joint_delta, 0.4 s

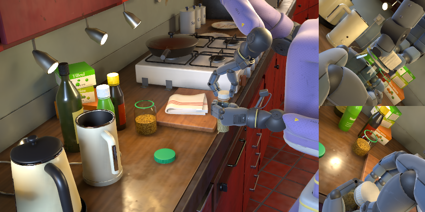R joints -29 147 39 121 104 -91 149, 421 -303 187, 0 0 -100, 6 -100 0, 27, tips 12 19 105, 26 62 106, 7 62 106. L joints 56 -18 -76 67 -12 -9 147, 414 -344 130, -29 -96 1, -96 29 0, 0, tips 17 -27 102, 26 -34 102, 7 -34 102. Torso joints 340. Camera 1391 261 666, -69 -59 -42, -63 77 -5

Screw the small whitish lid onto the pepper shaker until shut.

R490468524525453493464486t516538483i500472488m500484495 L496499503503496491498502t500506500i500493500m500493500 T501
